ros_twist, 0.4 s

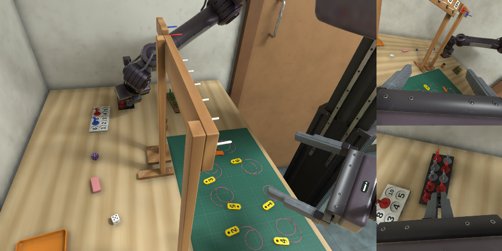R 404 -550 40, -6 -64 -76, -100 3 5, 6. L 337 65 238, 30 -94 -16, -85 -34 40, 110. Base. Camera 650 179 540, -46 -62 -64, -83 55 6

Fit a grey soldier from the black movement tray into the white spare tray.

right_twist: {linear: {x: 0.045, y: 0.009, z: 0.104}, angular: {x: 0.08, y: 0.01, z: 0.07}}
right_gripper: {position: 0.005}
left_twist: {linear: {x: 0.000, y: 0.000, z: 0.000}, angular: {x: 0.00, y: 0.00, z: 0.00}}
left_gripper: {position: 0.110}
cmd_vel: {linear: {x: 0.000, y: 0.000}, angular: {z: 0.000}}
